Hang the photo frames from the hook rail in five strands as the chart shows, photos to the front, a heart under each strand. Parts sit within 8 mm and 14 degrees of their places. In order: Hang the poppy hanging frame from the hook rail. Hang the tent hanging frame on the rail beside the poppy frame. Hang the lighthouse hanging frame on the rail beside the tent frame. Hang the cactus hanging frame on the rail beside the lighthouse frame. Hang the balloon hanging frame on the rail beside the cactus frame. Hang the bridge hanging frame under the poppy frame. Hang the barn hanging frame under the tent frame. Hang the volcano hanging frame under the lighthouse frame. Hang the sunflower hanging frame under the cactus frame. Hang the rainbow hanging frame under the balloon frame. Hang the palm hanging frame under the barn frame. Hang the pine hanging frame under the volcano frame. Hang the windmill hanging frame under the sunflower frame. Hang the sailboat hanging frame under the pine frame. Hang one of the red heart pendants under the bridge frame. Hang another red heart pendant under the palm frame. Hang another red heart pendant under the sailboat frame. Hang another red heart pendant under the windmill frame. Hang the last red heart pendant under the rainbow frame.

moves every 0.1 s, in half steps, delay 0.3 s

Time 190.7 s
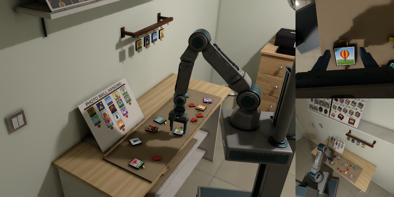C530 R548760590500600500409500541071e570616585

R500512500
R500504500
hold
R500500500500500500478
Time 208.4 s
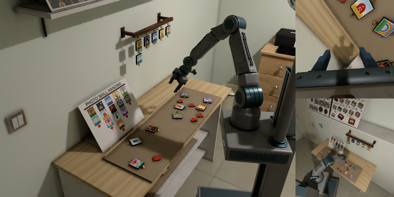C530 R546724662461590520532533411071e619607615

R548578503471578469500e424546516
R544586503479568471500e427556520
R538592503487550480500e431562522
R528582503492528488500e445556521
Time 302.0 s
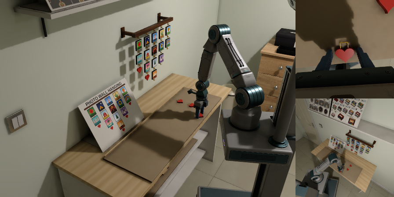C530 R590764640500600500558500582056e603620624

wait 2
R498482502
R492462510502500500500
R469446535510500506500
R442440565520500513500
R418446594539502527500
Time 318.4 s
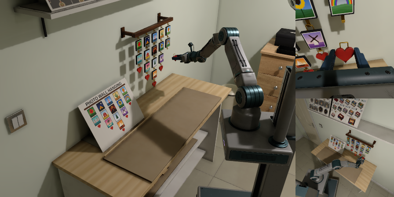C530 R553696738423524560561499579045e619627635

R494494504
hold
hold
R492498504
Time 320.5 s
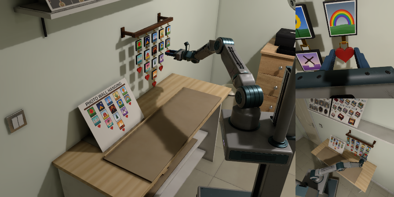C530 R541692747417503555555499583045e618645644

hold
R508500494
R522498485
R549496467
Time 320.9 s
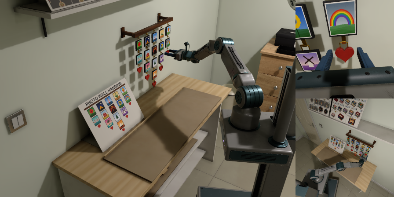C530 R541692747417503555555499583059e618645644

R579490448
R602484433500500500540
R614474425500500500540
R612468425500500500540
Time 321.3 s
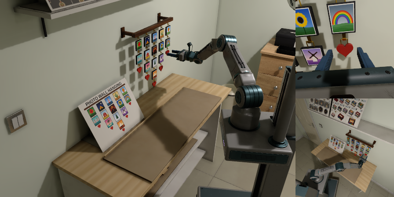C530 R548691743417503555555499583059e621641643

R606464429500498500512
R586468440e549448457
R559474460
R533484479
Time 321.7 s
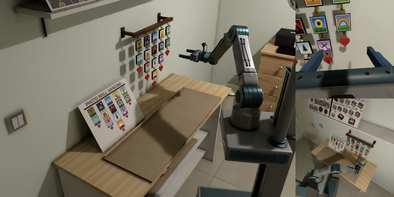C530 R572686727417503556556499583110e633625634

R512494492
hold
hold
hold
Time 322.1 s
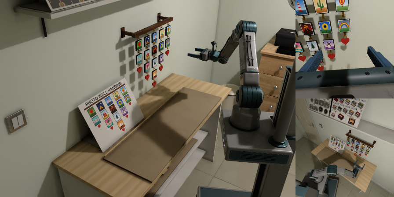C530 R583682720417503555555499583110e640617627

hold
hold
hold
hold
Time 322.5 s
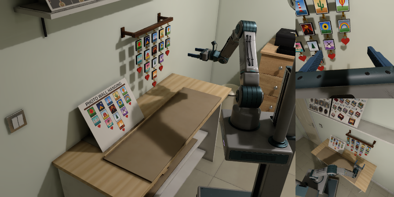C530 R583681720417503555555499583110e640616627

hold
hold
hold
hold
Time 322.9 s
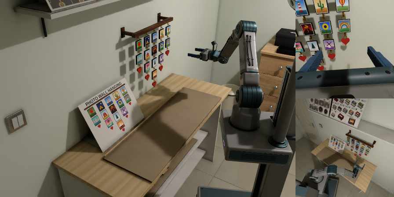C530 R583681720417503555555499584110e640616627

done
